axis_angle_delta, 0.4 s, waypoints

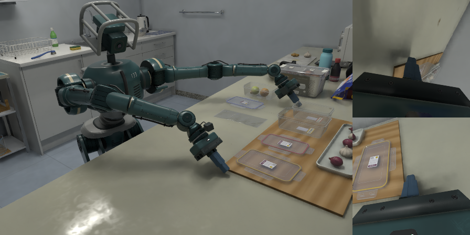R 719 58 24, 77 18 -62, 23 -97 0, 0. L 561 734 31, 68 15 -71, 69 17 70, 0. Base. Camera 1276 -529 569, -74 53 -41, 59 80 -4

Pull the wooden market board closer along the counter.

right position: -0.3 1.3 -1.3; rotation: -0.06 -0.90 0.44 0.1
left position: 0.2 -1.2 -1.3
base: 0.0 0.0 0.0
